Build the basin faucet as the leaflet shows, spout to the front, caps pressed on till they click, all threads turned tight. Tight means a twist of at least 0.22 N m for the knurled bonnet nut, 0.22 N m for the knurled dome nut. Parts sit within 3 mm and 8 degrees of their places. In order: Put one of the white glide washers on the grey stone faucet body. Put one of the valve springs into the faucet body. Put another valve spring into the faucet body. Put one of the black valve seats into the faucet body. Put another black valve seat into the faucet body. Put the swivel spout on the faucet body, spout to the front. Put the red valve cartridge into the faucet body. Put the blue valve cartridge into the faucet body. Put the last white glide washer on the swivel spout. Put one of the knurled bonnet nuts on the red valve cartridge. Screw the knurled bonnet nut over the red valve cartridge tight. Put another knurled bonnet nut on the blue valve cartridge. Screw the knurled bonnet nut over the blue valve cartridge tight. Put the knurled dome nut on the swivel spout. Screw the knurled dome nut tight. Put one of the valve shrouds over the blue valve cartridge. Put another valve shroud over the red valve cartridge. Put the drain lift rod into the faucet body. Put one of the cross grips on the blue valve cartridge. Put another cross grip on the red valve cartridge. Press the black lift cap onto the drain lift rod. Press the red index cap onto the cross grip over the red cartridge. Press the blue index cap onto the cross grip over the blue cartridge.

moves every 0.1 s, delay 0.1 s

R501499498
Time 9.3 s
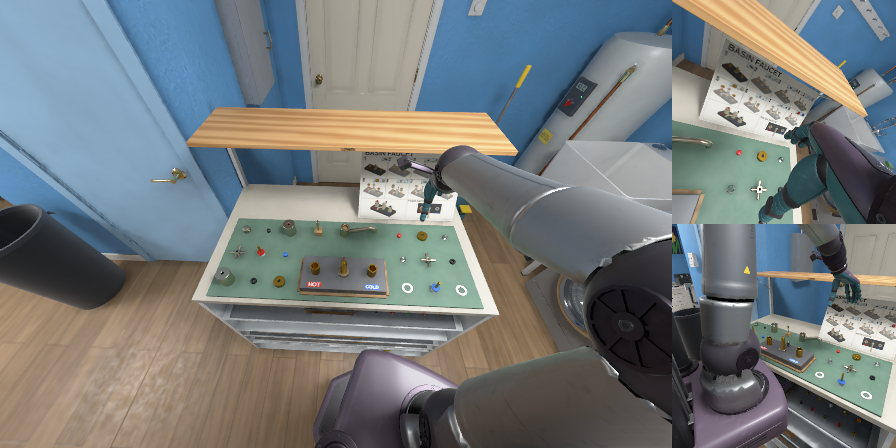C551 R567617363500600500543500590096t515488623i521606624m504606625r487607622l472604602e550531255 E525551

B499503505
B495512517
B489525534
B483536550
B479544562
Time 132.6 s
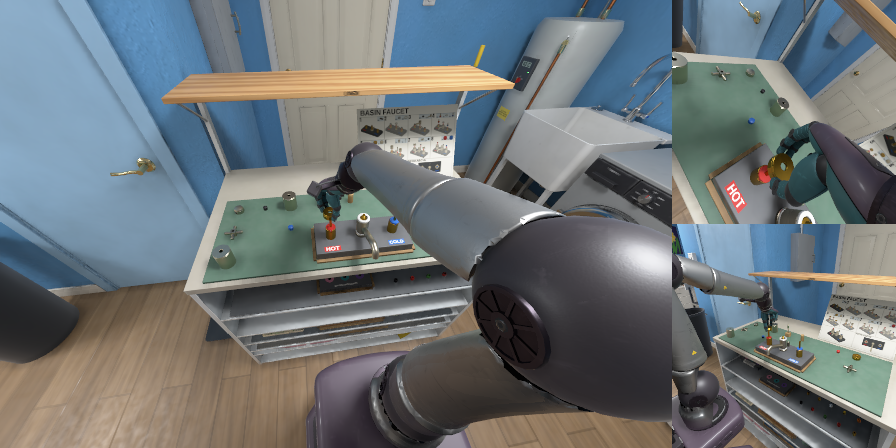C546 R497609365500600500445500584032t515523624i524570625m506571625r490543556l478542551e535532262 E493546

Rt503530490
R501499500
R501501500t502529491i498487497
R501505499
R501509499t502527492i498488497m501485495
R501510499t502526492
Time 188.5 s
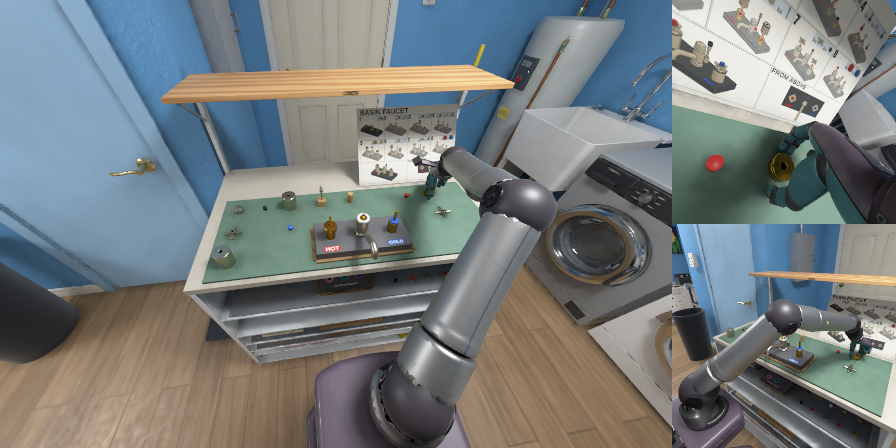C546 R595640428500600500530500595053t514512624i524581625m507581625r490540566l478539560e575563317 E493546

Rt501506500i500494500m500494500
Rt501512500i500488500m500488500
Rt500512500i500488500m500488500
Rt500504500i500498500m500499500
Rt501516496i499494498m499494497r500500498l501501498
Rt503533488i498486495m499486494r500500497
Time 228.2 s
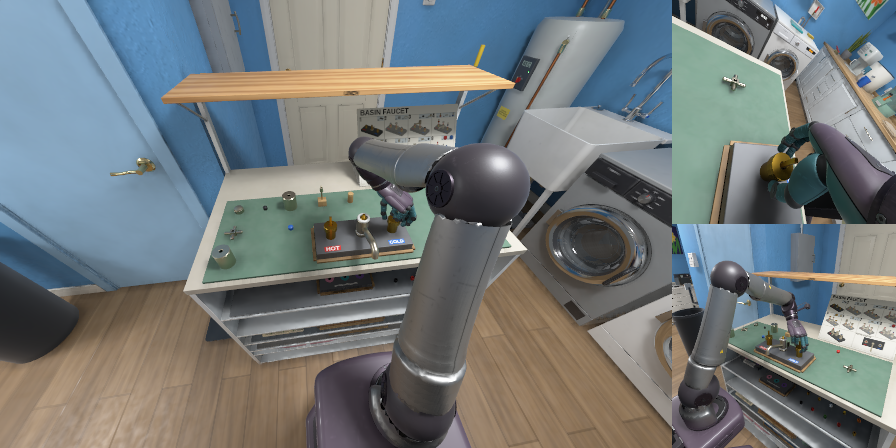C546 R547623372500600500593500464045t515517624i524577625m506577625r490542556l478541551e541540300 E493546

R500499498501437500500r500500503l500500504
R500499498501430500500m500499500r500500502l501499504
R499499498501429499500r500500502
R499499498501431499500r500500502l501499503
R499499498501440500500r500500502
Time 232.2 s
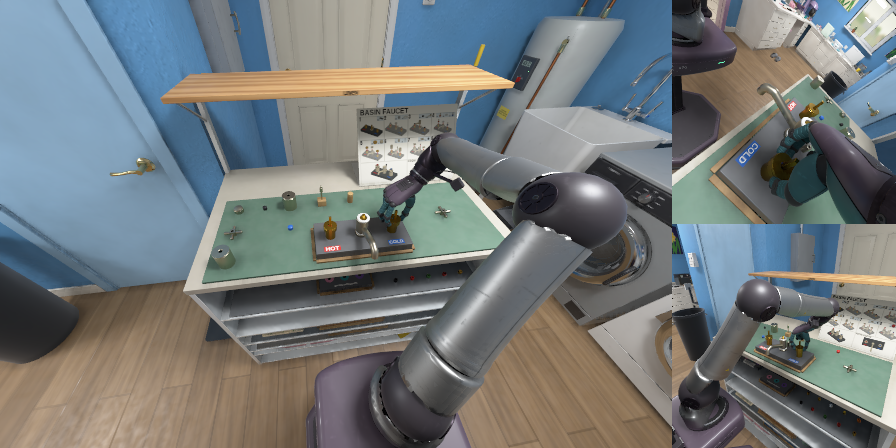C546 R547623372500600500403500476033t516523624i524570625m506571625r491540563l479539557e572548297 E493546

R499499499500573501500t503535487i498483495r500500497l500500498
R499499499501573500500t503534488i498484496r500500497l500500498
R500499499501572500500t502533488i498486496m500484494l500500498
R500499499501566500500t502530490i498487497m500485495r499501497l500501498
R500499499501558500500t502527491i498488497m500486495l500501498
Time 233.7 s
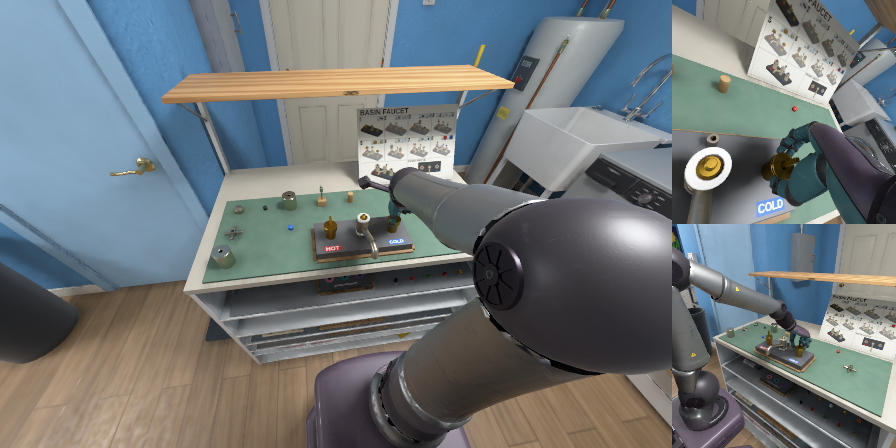C546 R546623372499600500544500590033t515524624i524571625m506572626r490543556l478542551e537532267 E493546

R501499500499553499500t502528491m500483494
R502499500499562499500t502529491i498484496
R502499499499568499500
R502499499499572499500t501528491i498485496
R501499499499573499500
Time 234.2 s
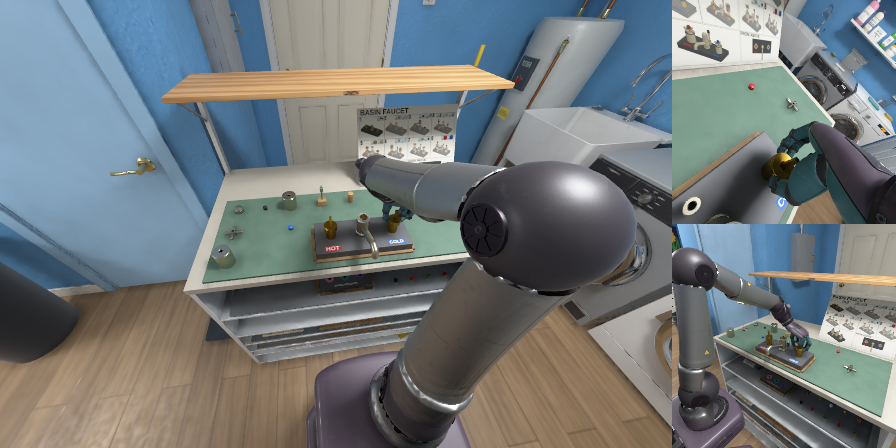C546 R547623373498600501593501536032t516523624i524570625m506571625r490543556l478542551e540534281 E493546

R501499499499561499500t500526492i498487497m500486495
R500499498499538499500i498488497
R500499498t500525492
Rt500524493m500487496
hold
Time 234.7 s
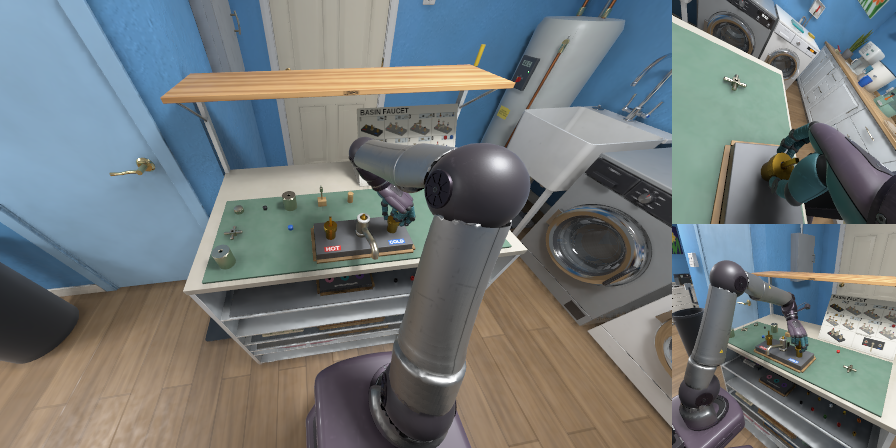C546 R547623372500600501593500463033t516523624i524570625m506571625r490543556l478542551e540540299 E493546

hold
Rt500519495i499491498m500490497
Rt500506499i500497499m500497499
R500499498500498500500t500499500i500501500m500501500
Rt500497500i500503500m500503500
R500499499500497500500t500496500i499505500m500505500
R500500499500494500500t499494500i499507500m500506500r500500503l500498504
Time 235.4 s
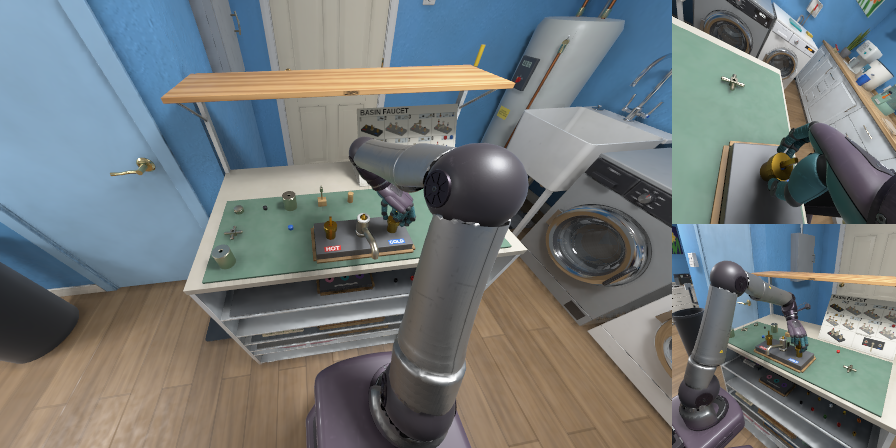C546 R547623372500600500593500463038t516520625i524573625m506574626r490543556l478542551e540540300 E493546

R500500500500477500500t499496500i500504500m500503500r500499504l500499503
R500500500500457500500t499498500i500501500r500498507l501498506
R500499499500441500500t499500500r500499504l500500503e503482450
R500499498500434500500r500501503l500500503
R500499498501431500500t500501500r500500502l500500502
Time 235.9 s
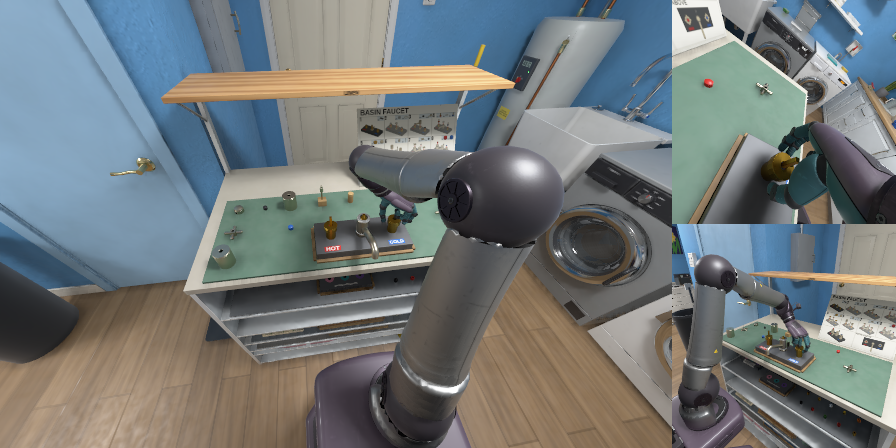C546 R547623373499600500600501509047t515515625i523577625m506578626r490541563l478540557e540537291 E493546

R500499498501432500500r500500502
R500499498501439500500
R500498498501448500500r500499501l501500501
R501498498501454500500r500499501
R501498499502459500500r500499501
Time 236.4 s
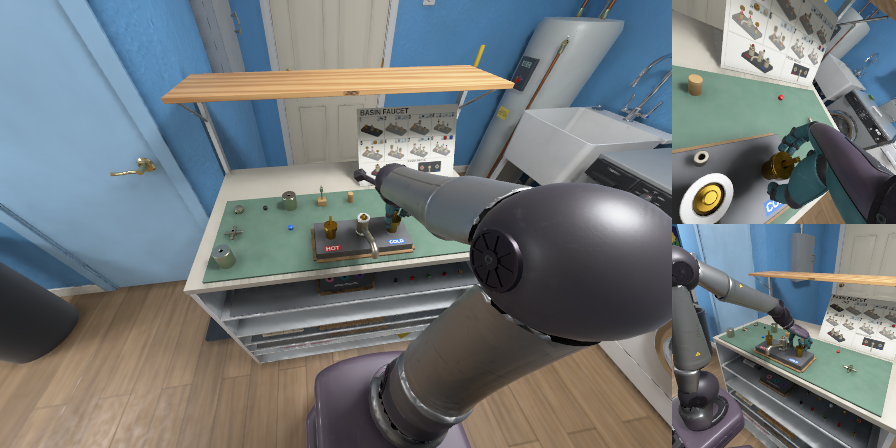C546 R546624372499600499557502582046t515516625i523577625m506578626r490541565l479540559e538532270 E493546

R502499499502463500500l500499501
R502499500502466500500
R502499500501467500500
R502499500501465500500
R502499500501463500500
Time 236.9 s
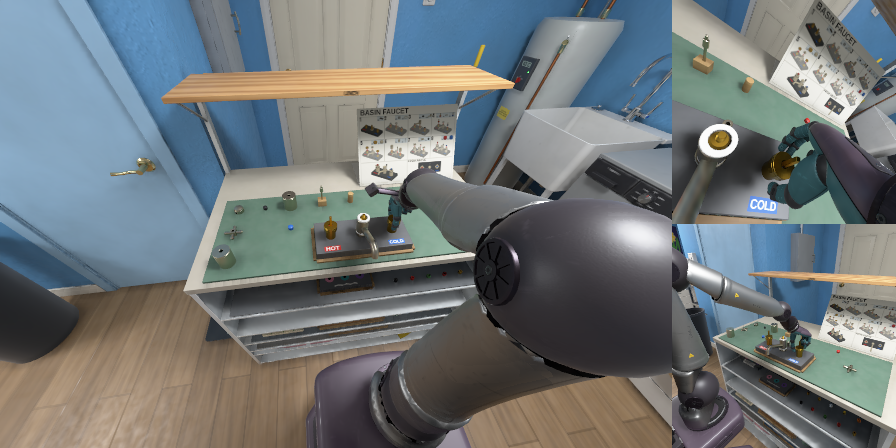C546 R546623372500600499509501600046t515516625i523577625m506578626r490540566l479539560e537532266 E493546

R501499500501460500500e519501512
R500498500501457500500
R500499500501448501500
R501499500501440501500
R501499500501434501500
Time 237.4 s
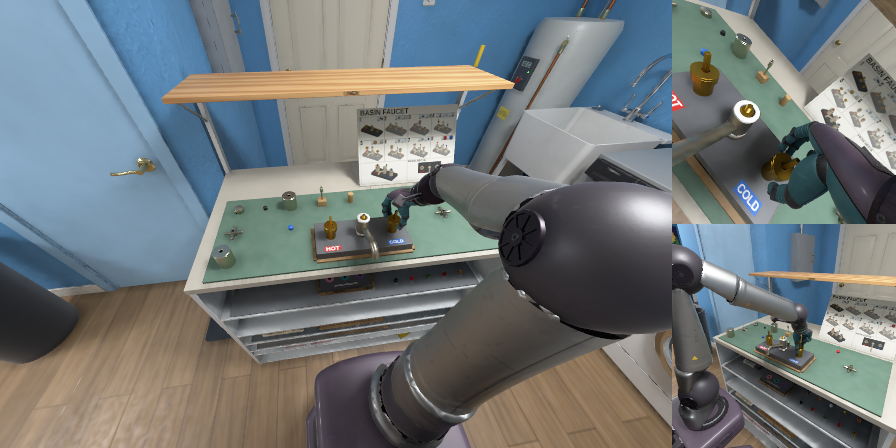C546 R546623372501600499449501586046t515516625i523577625m506578626r490540566l479539560e545533272 E493546

R502499499501432501500e558524543
R502500499500431500500
R503500499500438500500
R502501499499457500500
hold
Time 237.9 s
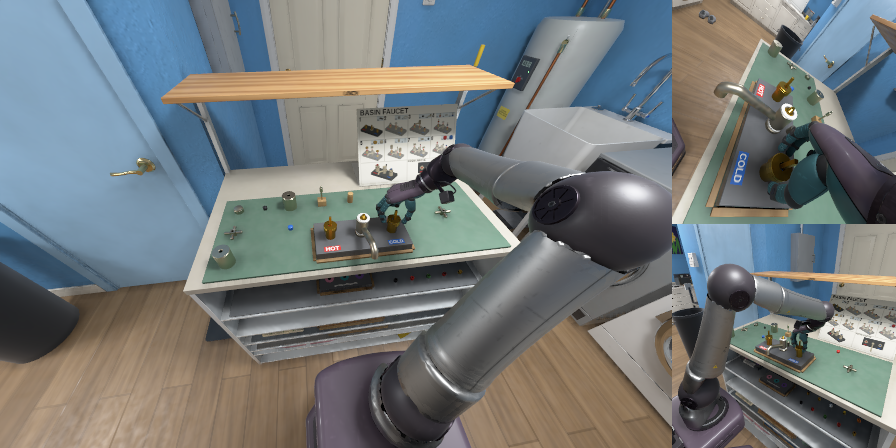C546 R547623372500600501401500511046t515516625i523577625m506578626r490540566l479539560e566541288 E493546

R500500498
hold
R500500499500499500500
hold
hold
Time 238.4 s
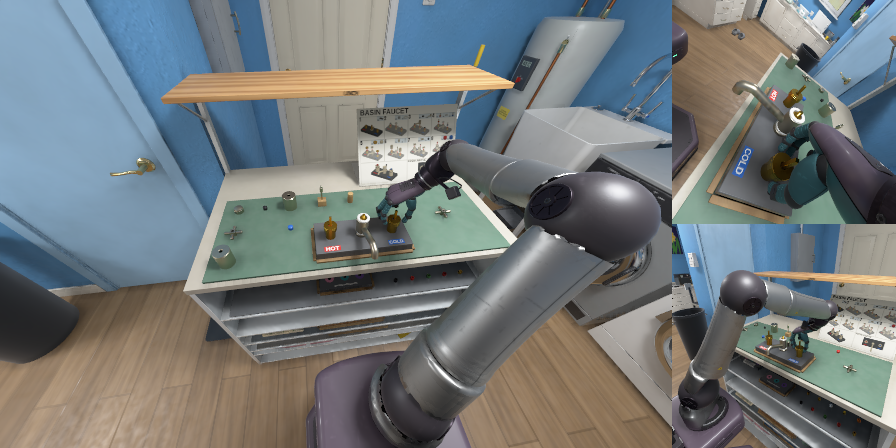C546 R547623372500600500400500499046t515516625i523577625m506578626r490540566l479539560e570545293 E493546

R500499499500501500500t500503500i500498500m501497500
Rt500505500i500490500m501495500
Rt500505500i500493500m500495500
R500499499500502500500t500505500i500495500m500494500
R500500499t500505500i500501500m500494500
R500500499500505500500t500509498i500495499m500496498l500500499
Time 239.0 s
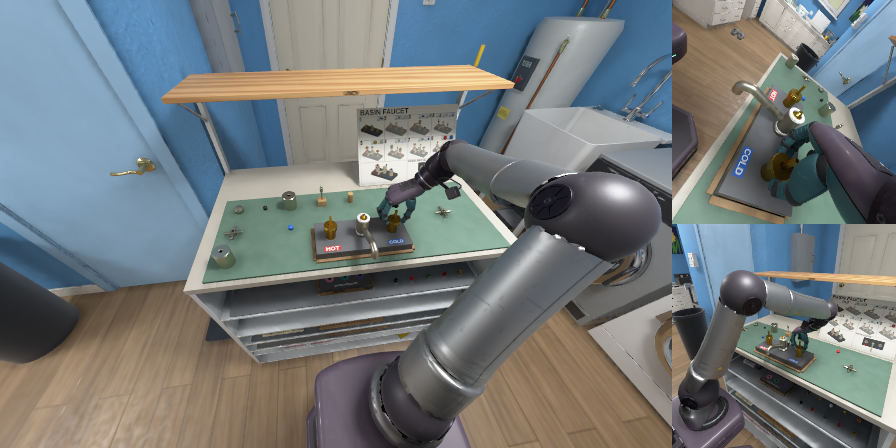C546 R547623372499600500400499500037t515521625i524572626m506573626r490540566l479539560e570544292 E493546

R500500499500522500500t502525492i499486496m499488495r500501498l501500498
R499500499500541499500t503530490i498483495m499486494r500500497l501500497
R499499499500557499500t503528491i498485496r500500497
R499499499501563500500t503528491i498484496m500485495r500500497l501500497
R500499500501565500500t503529490r500500497
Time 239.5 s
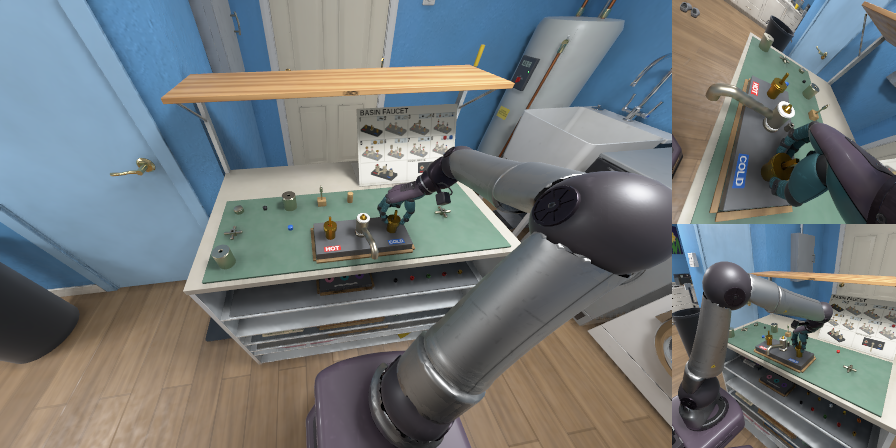C546 R546624372500600499407500536033t515523624i524570625m506571625r490540563l479539557e563539285 E493546

R500499499501564500500t503529491i497486497r500500497l501500498
R500499499501558500500t503530490i497485496m499485495r500500497l500500498
R500499499501551500500
R501499499500545500500r500501497l500501498
R501499499500541500500t503528491i498485496m500486495
